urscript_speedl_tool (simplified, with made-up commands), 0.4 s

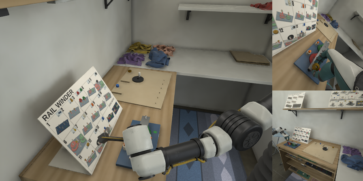R -2 559 426, 0 100 0, 8 0 100, 23, tips 17 28 124, 23 66 126, 7 66 125, -10 43 55, -22 42 50. Base. Camera 642, 0 54 84, 100 0 0

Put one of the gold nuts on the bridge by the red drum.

speedl(in_tool([0.000, 0.000, -0.001, 0.00, 0.01, -1.39]), a=5)
rq_move(169)
set_thumb([0.000, -0.029, 0.004])
set_index([0.002, 0.025, 0.003])
set_middle([0.000, 0.020, 0.003])
set_ring([0.000, 0.000, 0.000])
set_little([0.000, 0.000, 0.000])
set_base([0.000, 0.000, 0.000])
